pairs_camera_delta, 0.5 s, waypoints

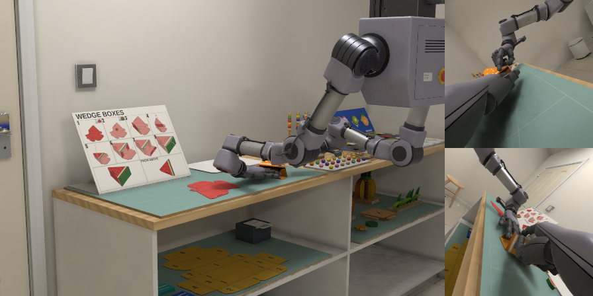R 269 87 2286, -51 85 13, -81 -42 -41, 0, tips 33 78 95, 27 114 120, 5 40 64, -11 37 59, -27 36 54. L 147 164 2200, 29 86 42, -67 50 -55, 30, tips 56 -104 74, 30 -143 97, 5 -153 102, -20 -142 101, -44 -123 85. Base. Camera 1297, 0 -99 -17

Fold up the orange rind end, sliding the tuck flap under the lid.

R: position x=+2 y=+6 z=+1 rotation rx=+0.5 ry=+0.5 rz=-1.0 thumb thumb_x=+0 thumb_y=+0 thumb_z=+0 index index_x=-2 index_y=-17 index_z=+5 middle middle_x=+0 middle_y=+0 middle_z=+1 ring ring_x=+0 ring_y=+0 ring_z=+0 little little_x=+0 little_y=+0 little_z=+0 | L: position x=-9 y=+12 z=-11 rotation rx=-1.1 ry=-0.2 rz=+0.9 grip=+1 thumb thumb_x=+0 thumb_y=+0 thumb_z=+0 index index_x=+0 index_y=+0 index_z=+0 middle middle_x=+0 middle_y=+0 middle_z=+0 ring ring_x=+0 ring_y=-3 ring_z=-5 little little_x=+0 little_y=+0 little_z=+0 | base forward=+0 left=+0 turn_left=+0.0
